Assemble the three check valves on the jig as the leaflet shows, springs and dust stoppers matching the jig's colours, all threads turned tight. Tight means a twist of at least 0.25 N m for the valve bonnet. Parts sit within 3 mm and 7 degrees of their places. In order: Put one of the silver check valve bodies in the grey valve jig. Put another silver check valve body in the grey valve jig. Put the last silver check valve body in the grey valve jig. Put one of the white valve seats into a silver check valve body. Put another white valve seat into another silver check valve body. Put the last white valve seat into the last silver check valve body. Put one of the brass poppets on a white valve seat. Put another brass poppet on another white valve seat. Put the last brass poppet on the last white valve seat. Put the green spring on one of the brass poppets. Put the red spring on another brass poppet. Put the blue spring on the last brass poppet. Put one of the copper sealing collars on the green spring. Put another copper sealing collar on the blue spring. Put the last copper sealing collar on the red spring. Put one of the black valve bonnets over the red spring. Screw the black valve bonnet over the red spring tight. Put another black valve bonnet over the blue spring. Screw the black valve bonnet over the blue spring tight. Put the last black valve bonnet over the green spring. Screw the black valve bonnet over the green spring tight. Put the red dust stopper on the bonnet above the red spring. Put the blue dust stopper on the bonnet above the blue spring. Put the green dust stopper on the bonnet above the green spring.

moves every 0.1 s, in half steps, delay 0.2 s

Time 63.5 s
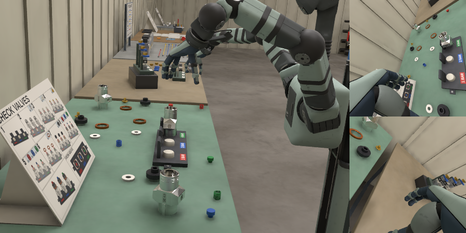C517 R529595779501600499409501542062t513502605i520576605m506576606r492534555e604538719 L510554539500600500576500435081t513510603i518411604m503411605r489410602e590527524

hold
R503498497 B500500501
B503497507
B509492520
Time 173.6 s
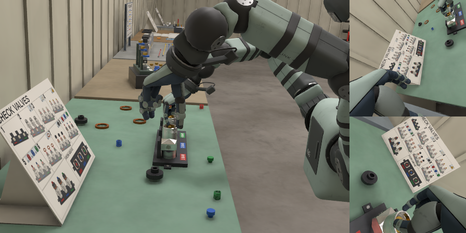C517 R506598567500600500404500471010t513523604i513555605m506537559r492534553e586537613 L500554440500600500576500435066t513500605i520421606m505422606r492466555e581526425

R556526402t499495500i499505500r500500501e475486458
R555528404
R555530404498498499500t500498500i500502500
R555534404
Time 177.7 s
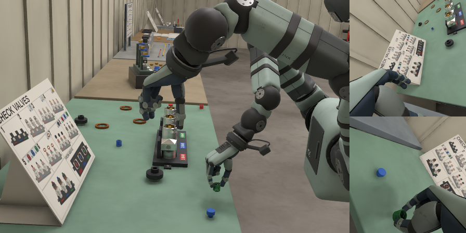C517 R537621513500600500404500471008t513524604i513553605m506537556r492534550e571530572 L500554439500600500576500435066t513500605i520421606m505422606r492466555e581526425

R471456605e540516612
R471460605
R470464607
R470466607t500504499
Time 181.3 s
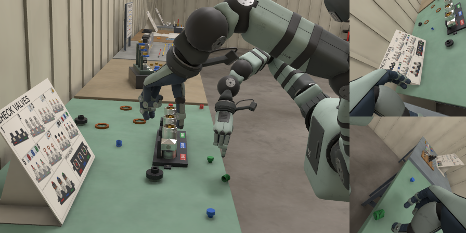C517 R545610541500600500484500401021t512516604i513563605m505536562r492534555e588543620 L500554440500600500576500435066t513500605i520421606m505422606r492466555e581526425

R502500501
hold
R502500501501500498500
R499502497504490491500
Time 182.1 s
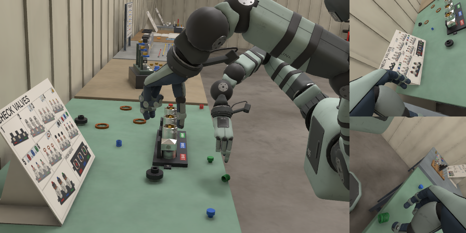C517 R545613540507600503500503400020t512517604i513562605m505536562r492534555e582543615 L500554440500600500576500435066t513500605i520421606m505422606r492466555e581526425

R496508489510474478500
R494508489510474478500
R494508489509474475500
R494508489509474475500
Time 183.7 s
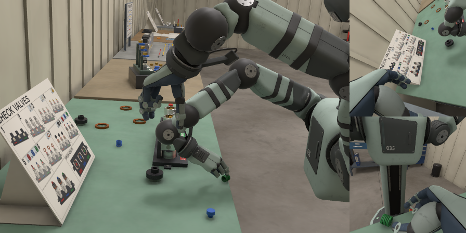C517 R541622532549571551572500431020t512517604i513562605m505536562r492534555e556553555 L500554440500600500576500435066t513500605i520421606m505422606r492466555e581526425

hold
R504500502
R509506510500498500500
R514514517499494502500
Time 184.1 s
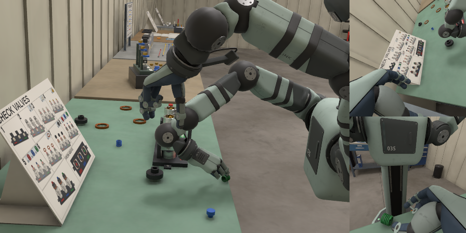C517 R541622532549570551573500431020t512517604i513562605m505536562r492534555e556554554 L500554440500600500576500435066t513500605i520421606m505422606r492466555e581526425

R519520521501494503500
R520524524502496501500
R517520521500496500500
R513516515
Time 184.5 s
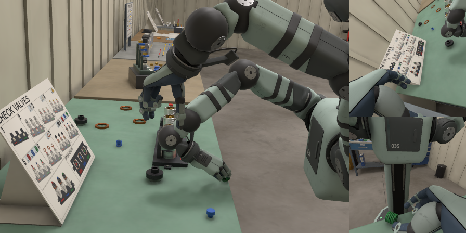C517 R544625535547571553575500434020t512517604i513562605m505536562r492534555e556553555 L500554440500600500576500435066t513500605i520421606m505422606r492466555e581526425

R510512511
R509508509
R507504505
hold
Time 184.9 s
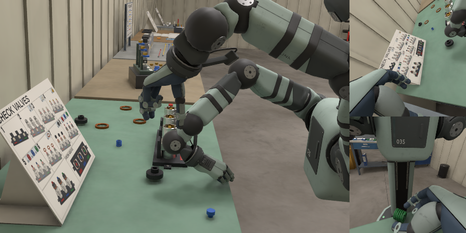C517 R546629538546570554576500435020t512517604i513562605m505536562r492534555e556553556 L500554440500600500576500435066t513500605i520421606m505422606r492466555e581526425

hold
Rt500503500i500496500
Rt500504500i500495500
Rt500504500i500495500
Rt500504500i500495500
Rt500503500i500495500
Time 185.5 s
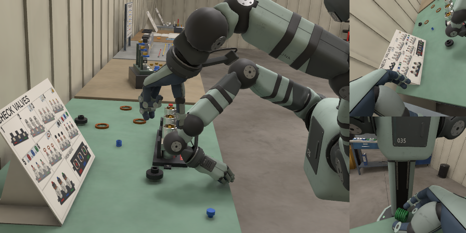C517 R547630539546570554576500435016t513519604i513559606m505536562r492534555e556553556 L500554440500600500576500435066t513500605i520421606m505422606r492466555e581526425

Rt500503500i500494500
Rt500504500i500494500
Rt500499500i500498499
Rt501504499i501495498m500500499r500500499
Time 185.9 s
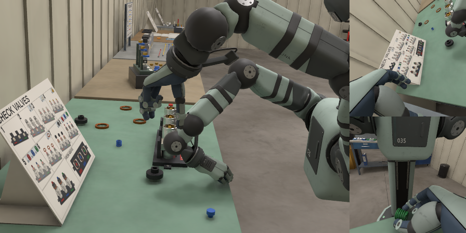C517 R547630539546570554576500435010t513522604i513554606m505536562r492534555e556553556 L500554440500600500576500435066t513500605i520421606m505422606r492466555e581526425

Rt501507498i501493497m500500497r500500497
Ri501494498
Rt500508498m500500497
Rm500500497r500500498
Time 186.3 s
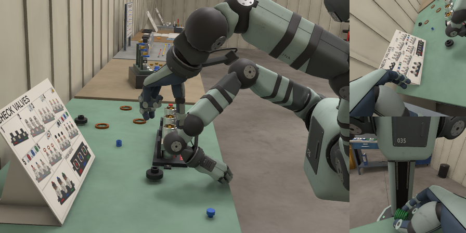C517 R547630539546571554576500435009t513522604i513552605m505537561r492534554e556553556 L500554440500600500576500435066t513500605i520421606m505422606r492466555e581526425

Rr500500498
hold
R499494502i501493499m500500497r500501498
R497484501
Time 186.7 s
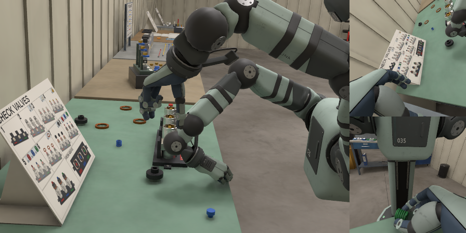C517 R547630539546570554576500435008t512523604i513552605m505537557r492534551e556553556 L500554440500600500576500435066t513500605i520421606m505422606r492466555e581526425

R495480498496500505500
R494482493489500510500
R494486493482500516500t501506499m500501499r500501499
R495490496476500520500
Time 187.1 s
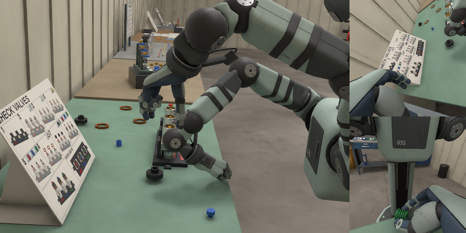C517 R546628538545572553576501435008t512523604i513552606m505537555r492535549e556551557 L500554440500600500576500435066t513500605i520421606m505422606r492466555e581526425

R495492498472500523500
R495492498470500524500
R495492496469500526500
R497492497472500525500
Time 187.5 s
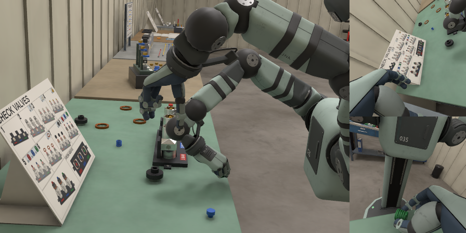C517 R544626536534585540576501435009t512523604i513552606m505538554r492536548e559545565 L500554440500600500576500435066t513500605i520421606m505422606r492466555e581526425

R497492497472500525500e513488554
R495494496472500525500
R495496496472500525500
R495496496472500525500
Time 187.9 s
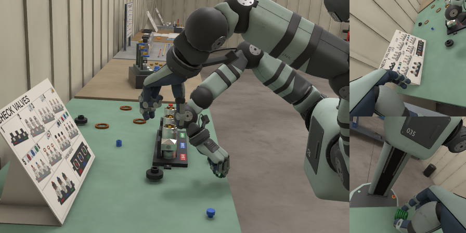C517 R542625534516597519576500435009t512523604i513552606m505538554r492536548e562540577 L500554440500600500576500435066t513500605i520421606m505422606r492466555e581526425

R497498497472500525500
R498500495470498524500
R498502495470498524500t502507499
R497504497472500525500
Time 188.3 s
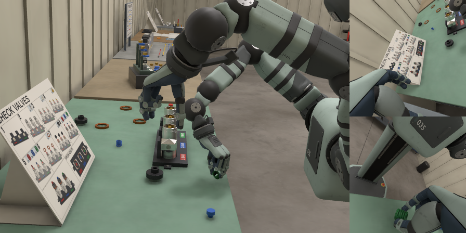C517 R540624532497600498575501434009t512523604i513552606m505538554r492536548e567539588 L500554440500600500576500435066t513500605i520421606m505422606r492466555e581526425

R497506497472500525500
R498506495472500525500
R498506495472500525500
R498508495472500525500
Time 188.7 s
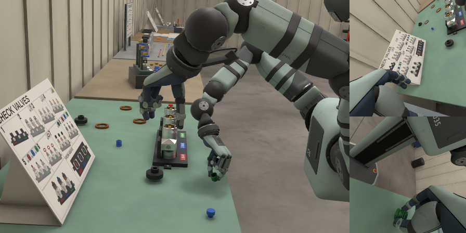C517 R538625530479595476576500435009t514523605i513552606m505538554r492536548e570540598 L500554440500600500576500435066t513500605i520421606m505422606r492466555e581526425

R498508495472500525500
R498508495472500525500
R498510495476500520500e501538533
R495508491484500512500
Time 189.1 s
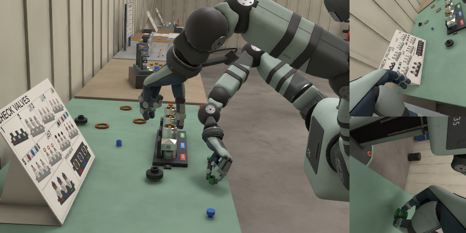C517 R536626528462582457576501434009t514523605i513552606m505538554r492536548e572545607 L500554440500600500576500435066t513500605i520421606m505422606r492466555e581526425

R497506492490498507500
R500502496
R501500498499500502500
hold
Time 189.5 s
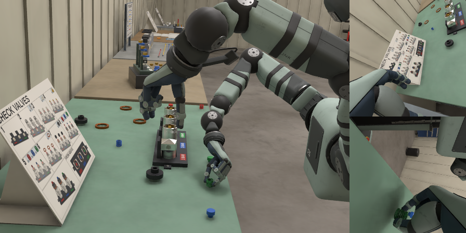C517 R535628526454571447576500435009t514523605i513552606m505538554r492536548e572551611 L500554440500600500576500435066t513500605i520421606m505422606r492466555e581526425

hold
R504500502t500507498
R504504502
R502506501
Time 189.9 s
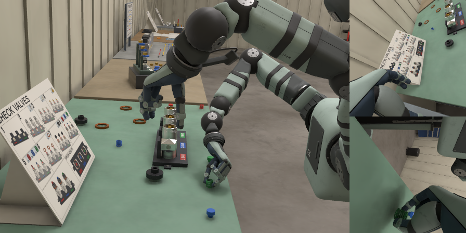C517 R535628526453571447576500435009t514523605i513552606m505538554r492536548e572551611 L500554440500600500576500435066t513500605i520421606m505422606r492466555e581526425

R502508501
R502508501
R502506501
R502498501
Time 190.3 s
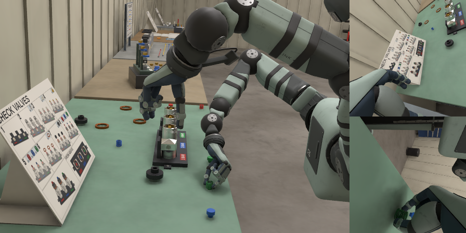C517 R535630526454571447576500435009t513523604i513552606m505538554r492536548e571552611 L500554440500600500576500435066t513500605i520421606m505422606r492466555e581526425

hold
hold
hold
hold
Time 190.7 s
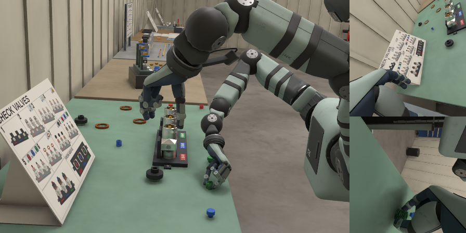C517 R535630526454571447576500435009t513523604i513552606m505538554r492536548e571552611 L500554440500600500576500435066t513500605i520421606m505422606r492466555e581526425

hold
Rt500505499i500495498
Rt500502499i500498499
Rt500499500i500501500
hold
Rt500499500i500501500
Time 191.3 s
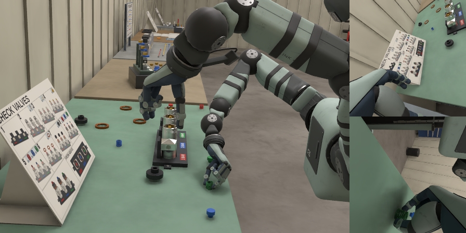C517 R535630526454571447576500435010t513523604i513552606m505538554r492536548e571552611 L500554440500600500576500435066t513500605i520421606m505422606r492466555e581526425

Rt500499500i500501500
Rt500497500i500503500
Rt500494500i500507500m500500502r500499502
Rt500494500i500508500m500499503r500499504
Rt500497500m500500505r500499505
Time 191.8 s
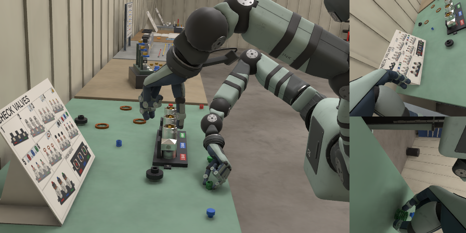C517 R535630526454571447576500435013t513521604i513554606m505538554r492536548e571552611 L500554440500600500576500435066t513500605i520421606m505422606r492466555e581526425

Rm500500505r500499504
Rt500501500i499500499m500500505r500499503
hold
R505492504
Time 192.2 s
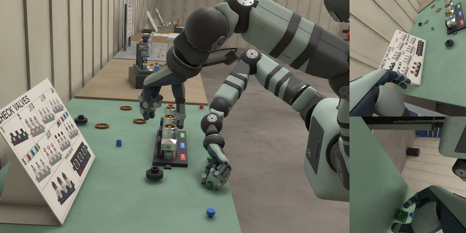C517 R535630526454571447576500435021t513516604i513562606m505537559r492534553e571552611 L500554440500600500576500435066t513500605i520421606m505422606r492466555e581526425

R508484508m500500501
R509478509501500498500
R509474509503500497500
R507476505510504491500
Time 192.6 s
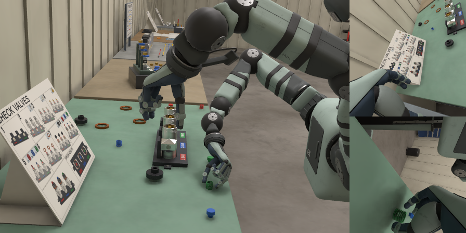C517 R535628526454571447576500435020t513517604i512562605m505537562r492533555e572551612 L500554440500600500576500435066t513500605i520421606m505422606r492466555e581526425

R502482501517506486500
R499486497521504481500
R499490497522504479500
R497488497521506481500
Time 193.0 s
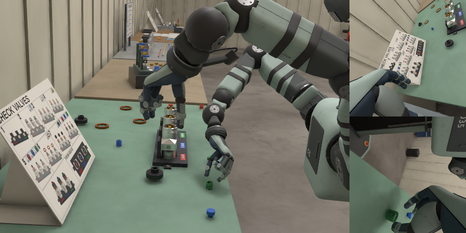C517 R537624528457577453574500433020t513517604i512562605m505537562r492533555e575546610 L500554440500600500576500435066t513500605i520421606m505422606r492466555e581526425

R497488497521506481500
R497488497520506480500
R495490496520506478500
R495490496520504478500
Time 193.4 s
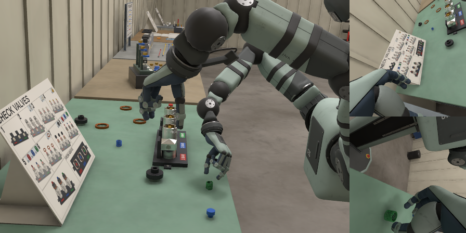C517 R536622527469590468572500430020t513517604i512562605m505537562r492533555e572541603 L500554440500600500576500435066t513500605i520421606m505422606r492466555e581526425

R496492494520504480500
R494492493520506480500
R494492493520506478500
R496492494520506480500
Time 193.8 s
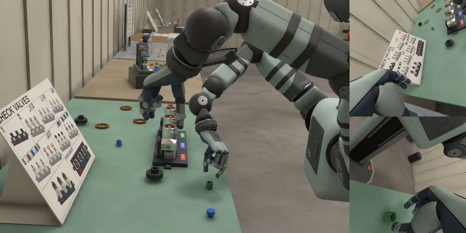C517 R535620526483597484569500428020t513517604i512562605m505537562r492533555e569539594 L500554440500600500576500435066t513500605i520421606m505422606r492466555e581526425

R495494496517504481500
R498496499509502489500
hold
R504500502500500500500
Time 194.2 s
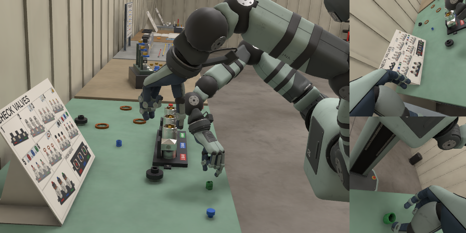C517 R534619525498600499566500425020t513517604i512562605m505537562r492533555e565540586 L500554440500600500576500435066t513500605i520421606m505422606r492466555e581526425

hold
hold
hold
R501500503
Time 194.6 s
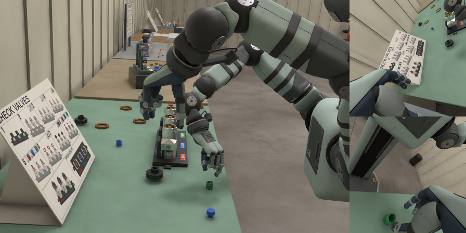C517 R534619525500600500566500425020t513517604i512562605m505537562r492533555e565540585 L500554440500600500576500435066t513500605i520421606m505422606r492466555e581526425

hold
R501500503
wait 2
R502518501t500501500
R503536499t500503500i500498500
R503538499t500506499i501495499m500500498r500501498
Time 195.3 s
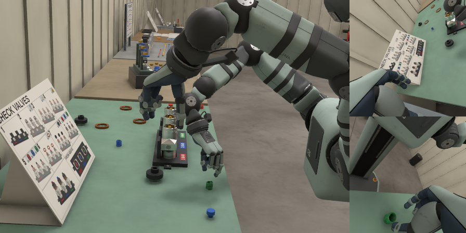C517 R534620525500600500566500425020t513517604i512562605m505537562r492533555e565540585 L500554440500600500576500435066t513500605i520421606m505422606r492466555e581526425

R502532501t500501500i501500500m500500501r500500501
R504520502t500499500i500501500m500500501
hold
hold
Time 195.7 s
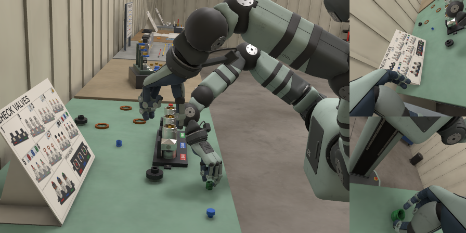C517 R534628525500600500566500425015t513520604i513560605m505537562r492534555e562543584 L499554440500600500576500435066t513500605i520421606m505422606r492466555e581526425

Rt500501500
Rt500504500i500497500
hold
Rt500504500
Rt500503500i500497500
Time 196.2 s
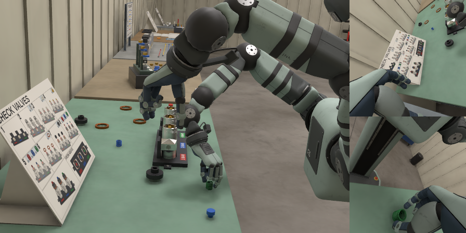C517 R534628525500600500566500425016t513520604i513561605m505537562r492533556e562544583 L500554440500600500576500435066t513500605i520421606m505422606r492466555e581526425

Rt500503500
Rt500503500i500497500
Rt500503500i500497500
Rt500501500
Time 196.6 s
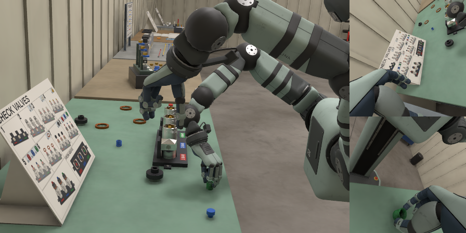C517 R534628525500600500566500425010t513524604i513557605m505537562r492533556e562544583 L500554440500600500576500435066t513500605i520421606m505422606r492466555e581526425

Rt500502500i500499500r500500499
Rt500504499i500496499m500500497r500500498
Rr500500497
Rt500506499i500495499
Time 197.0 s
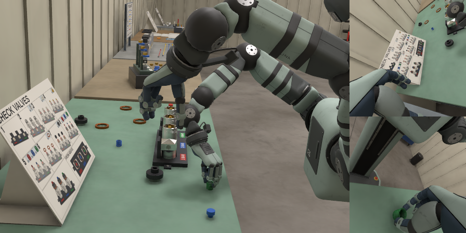C517 R534628525500600500566500425009t513525604i513556605m505537562r492533555e562544583 L500554440500600500576500435066t513500605i520421606m505422606r492466555e581526425

Ri501495499m500500497r500500497
hold
R502496501m500500497
R501482503500502500500r500501499
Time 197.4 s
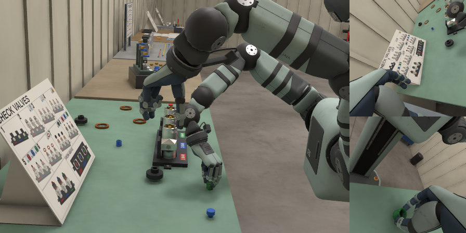C517 R534628525500600500566500425007t513526605i513556605m505537558r492533552e562544583 L500554440500600500576500435066t513500605i520421606m505422606r492466555e581526425

R501462507500506500500
R496438529500520500500
R487420553500536500500r500501499
R479420576500542500500e550480575
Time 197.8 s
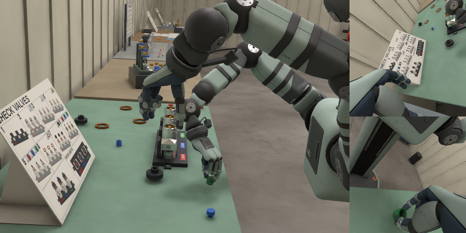C517 R534622526500600500563500422007t513526605i513556605m505537556r492534551e563542585 L499554440500600500576500435066t513500605i520421606m505422606r492466555e581526425

R476430590500544500500
R472440597500544500500
R472448599500544500500
R471454601500544500500
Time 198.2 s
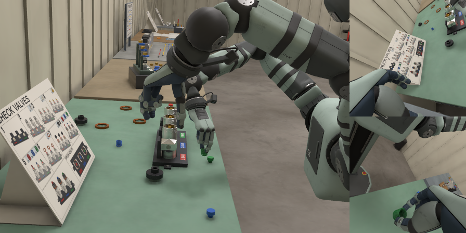C517 R528606543500600500535500406007t513526605i513556605m505537556r492535550e574537600 L500554440500600500576500435066t513500605i520421606m505422606r492466555e581526425

R471458605500544500500
R470462607502544501500
R470466607502544501500
R468470606500544500500
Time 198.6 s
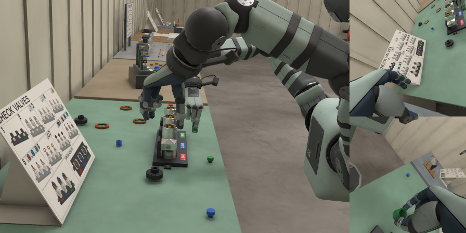C517 R522596566500600500502500400007t513526605i513556605m505537556r492535550e585535611 L500554440500600500576500435066t513500605i520421606m505422606r492466555e581526425

R467476608500546500500
R469480609502544501500
R469482609502544501500
R469488609500544500500
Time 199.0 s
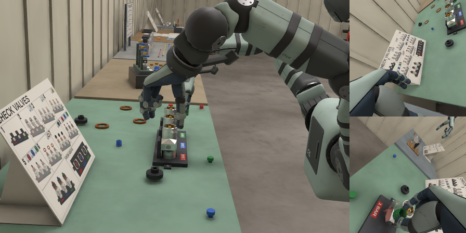C517 R514590590500600500468500405007t513526605i513556605m505537556r492535550e591536615 L500554440500600500576500435066t513500605i520421606m505422606r492466555e581526425

R468494611500544500500
R467498608502544501500
R472500599502542501500
R480502574502532501500
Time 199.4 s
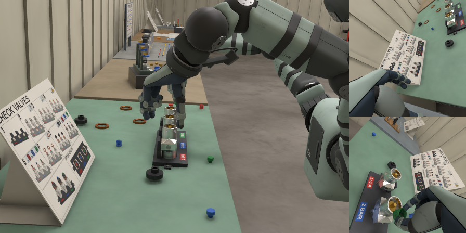C517 R507588615500600499438500421007t513526605i513556605m505537556r492535550e591538617 L500554440500600500576500435066t513500605i520421606m505422606r492466555e581526425

R488502547502520501500
R495502522
hold
hold
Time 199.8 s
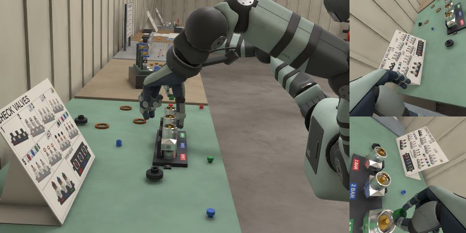C517 R503589629500600500423500436007t513526605i513556605m505537556r492535550e587542618 L500554440500600500576500435066t513500605i520421606m505422606r492466555e581526425

hold
R503498499
hold
R503504499
R500516500
R499528502
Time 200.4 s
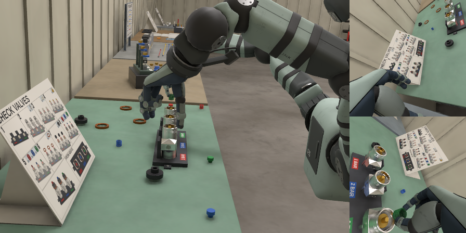C517 R502589630500600500423500436007t513526605i513556605m505537556r492535550e586542618 L500554440500600500576500435066t513500605i520421606m505422606r492466555e581526425

R499538502
R500536500499502502500
R503526499
R503518499
